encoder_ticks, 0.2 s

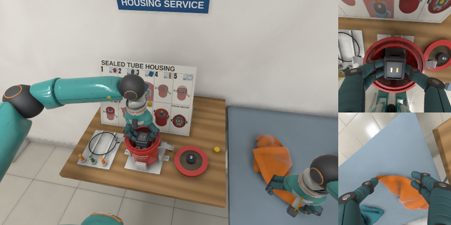R joints 50 125 -47 121 -75 59 141, 362 -478 96, 12 -6 -99, 50 87 1, 71, tips 0 -44 145, 12 44 147, -12 43 147. L joints 111 39 -72 93 -83 94 -10, 472 6 132, 0 1 -100, 2 -100 -1, 40, tips 0 28 145, 12 -29 147, -12 -29 147. Torso joints 435. Base. Camera 101 -188 702, 66 16 -74, 21 -98 -3
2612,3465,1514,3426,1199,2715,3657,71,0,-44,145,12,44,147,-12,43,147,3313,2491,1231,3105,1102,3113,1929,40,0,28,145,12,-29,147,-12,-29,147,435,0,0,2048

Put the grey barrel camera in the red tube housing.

2612,3465,1514,3426,1199,2715,3657,71,0,-44,145,12,43,146,-12,44,147,3312,2491,1230,3105,1101,3112,1929,26,0,27,145,12,-28,147,-12,-28,147,435,0,0,2048
